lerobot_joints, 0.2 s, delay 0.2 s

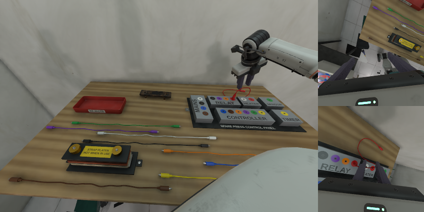R joints 118 86 -111 84 -118 94 10, 394 -706 113, 3 -49 -87, -27 -84 46, 36. L joints -19 136 36 92 134 -96 27, 411 326 287, 0 0 -100, 0 -100 0, 128. Torso joints 321. Base. Head -29 42. Camera 144 -40 438, 66 -36 -66, -48 -88 0
{"right_j1.pos": 118.1, "right_j2.pos": 85.9, "right_j3.pos": -110.7, "right_j4.pos": 84.2, "right_j5.pos": -118.2, "right_j6.pos": 93.8, "right_j7.pos": 10.4, "right_grip.pos": 28, "left_j1.pos": -18.7, "left_j2.pos": 136.0, "left_j3.pos": 36.3, "left_j4.pos": 92.1, "left_j5.pos": 133.6, "left_j6.pos": -96.0, "left_j7.pos": 27.0, "left_grip.pos": 100, "t1.pos": 321.2, "forward.pos": 0.0, "left.pos": 0.0, "turn_left.pos": 0.0, "pan.pos": -28.5, "tilt.pos": 41.6}

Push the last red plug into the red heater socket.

{"right_j1.pos": 119.9, "right_j2.pos": 79.1, "right_j3.pos": -118.4, "right_j4.pos": 74.0, "right_j5.pos": -116.6, "right_j6.pos": 91.8, "right_j7.pos": -8.0, "right_grip.pos": 28, "left_j1.pos": -18.7, "left_j2.pos": 136.0, "left_j3.pos": 36.3, "left_j4.pos": 92.2, "left_j5.pos": 133.6, "left_j6.pos": -96.0, "left_j7.pos": 27.1, "left_grip.pos": 100, "t1.pos": 321.9, "forward.pos": -0.1, "left.pos": 0.0, "turn_left.pos": 0.0, "pan.pos": -28.5, "tilt.pos": 41.6}
